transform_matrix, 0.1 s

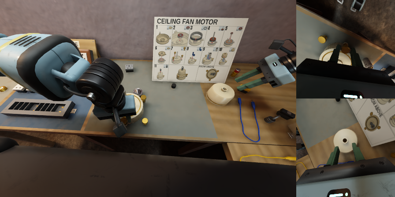R 521 -371 933, 12 49 -86, 97 -24 0, 40. L 342 108 889, 0 0 -100, -22 98 0, 32. Base. Camera 203 5 1245, 57 4 -82, 6 -100 0
right matrix: 0.204 0.971 0.122 0.521 0.840 -0.238 0.487 -0.371 0.502 0.003 -0.865 0.933; gripper: 0.040
left matrix: -0.975 -0.221 0.002 0.342 -0.221 0.975 -0.001 0.108 -0.001 -0.002 -1.000 0.889; gripper: 0.032
base: 0.000 0.000 0.000

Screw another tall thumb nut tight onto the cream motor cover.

right matrix: 0.202 0.972 0.121 0.521 0.842 -0.236 0.486 -0.371 0.501 0.004 -0.866 0.933
left matrix: -0.752 -0.659 0.002 0.342 -0.659 0.752 0.000 0.108 -0.001 -0.002 -1.000 0.889
